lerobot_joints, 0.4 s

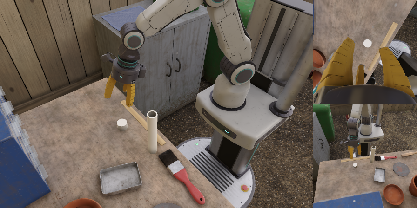R joints 24 21 104 41 -150, 470 -182 163, 22 -10 -97, -79 -60 -12, 70. Torso joints 504. Camera 752 387 752, -44 -56 -71, -79 61 1
{"j1.pos": 23.9, "j2.pos": 21.2, "j3.pos": 103.8, "j4.pos": 41.2, "j5.pos": -150.1, "grip.pos": 70, "t1.pos": 503.9}

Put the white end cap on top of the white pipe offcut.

{"j1.pos": 23.1, "j2.pos": 34.8, "j3.pos": 95.3, "j4.pos": 47.5, "j5.pos": -158.0, "grip.pos": 69, "t1.pos": 503.9}
